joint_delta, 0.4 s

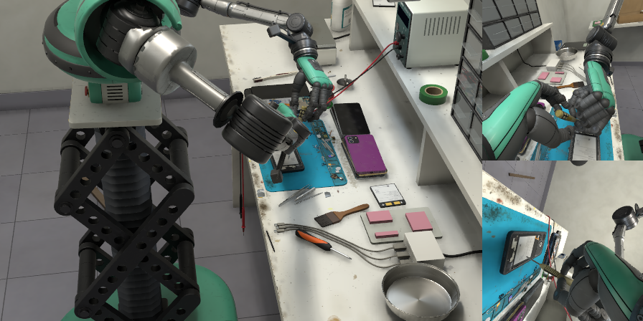R joints 68 43 -112 101 9 14 -26, 389 35 858, 65 58 -49, -67 74 0, 0, tips 18 35 106, 19 54 108, 7 45 63, -10 43 56, -22 41 51. L joints 30 41 -46 98 91 -58 -23, 398 45 898, -34 -36 -87, -54 83 -13, 31, tips 15 -24 124, 24 -69 125, 6 -70 125, -10 -41 65, -22 -39 59. Torso joints 340. Base. Camera 75 -1509 1888, 9 81 -58, 99 -12 -1

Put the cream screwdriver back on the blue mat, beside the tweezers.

R499500501501502498501500t500505497i501494496m500500500r500499500l500500500 L522538532529522469521501t500500500i500500500m500500500r500500500l501500500 B500500500
